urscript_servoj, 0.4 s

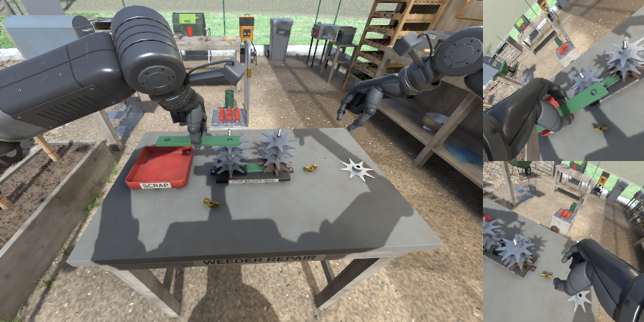R joints 107 61 -74 88 -85 72 -151, 573 -302 209, -3 34 -94, 100 9 0, 23, tips 15 20 124, 15 72 125, 6 44 73, -10 40 66, -21 39 59. L joints 112 31 -76 105 71 -96 71, 514 76 205, 0 0 -100, -100 0 0, 25, tips 15 -26 124, 24 -66 126, 7 -66 125, -10 -43 56, -22 -42 51. Torso joints 202. Base. Head -3 34. Camera 151 -6 454, 75 -4 -67, -5 -100 1
servoj([1.8599, 1.0706, -1.2978, 1.5317, -1.4851, 1.2597, -2.6307]) # right
rq_move(194) # right
set_thumb([0.015, 0.020, 0.124]) # right
set_index([0.015, 0.072, 0.125]) # right
set_middle([0.006, 0.044, 0.073]) # right
set_ring([-0.010, 0.040, 0.066]) # right
set_little([-0.021, 0.039, 0.059]) # right
servoj([1.9481, 0.5334, -1.3316, 1.8388, 1.2388, -1.6762, 1.2468]) # left
rq_move(189) # left
set_thumb([0.015, -0.026, 0.124]) # left
set_index([0.024, -0.066, 0.126]) # left
set_middle([0.007, -0.066, 0.125]) # left
set_ring([-0.010, -0.043, 0.056]) # left
set_little([-0.022, -0.042, 0.051]) # left
set_torso([0.202])
set_base([0.000, 0.000, 0.0000])
set_head([-0.0469, 0.5897])

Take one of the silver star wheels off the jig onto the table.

servoj([1.8644, 0.9666, -1.3153, 1.5682, -1.5549, 1.2394, -2.4874]) # right
rq_move(186) # right
set_thumb([0.015, 0.018, 0.124]) # right
set_index([0.015, 0.076, 0.125]) # right
set_middle([0.006, 0.043, 0.074]) # right
set_ring([-0.010, 0.040, 0.067]) # right
set_little([-0.021, 0.038, 0.059]) # right
servoj([1.9183, 0.8556, -1.2779, 2.1315, 1.3145, -1.6794, 1.2213]) # left
rq_move(229) # left
set_thumb([0.017, -0.046, 0.119]) # left
set_index([0.022, -0.055, 0.123]) # left
set_middle([0.006, -0.059, 0.123]) # left
set_little([-0.021, -0.042, 0.051]) # left
set_base([0.000, 0.000, 0.0007])
set_head([-0.0488, 0.5887])
